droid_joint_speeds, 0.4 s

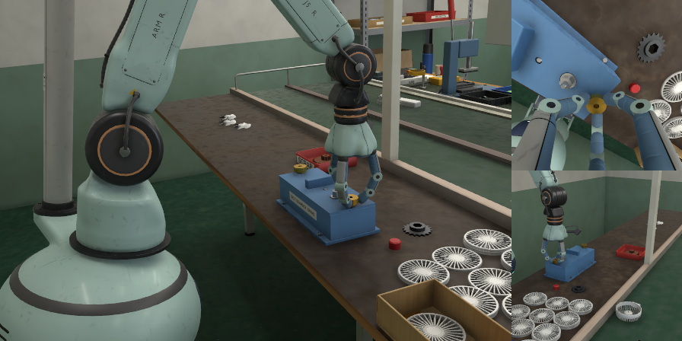R joints 21 9 123 7 38 70, 339 -136 88, 0 0 -100, -10 -99 0, 22, tips 0 -19 146, 16 10 146, -16 10 146. Torso joints 155. Camera -306 -776 466, 53 78 -33, 82 -58 -7

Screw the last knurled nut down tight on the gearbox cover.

[0.00, 0.00, 0.00, 0.01, 0.00, 2.21, 0.95, 0.000, 0.000, 0.000, 0.000, 0.000, 0.000, 0.000, 0.000, 0.000, 0.000]
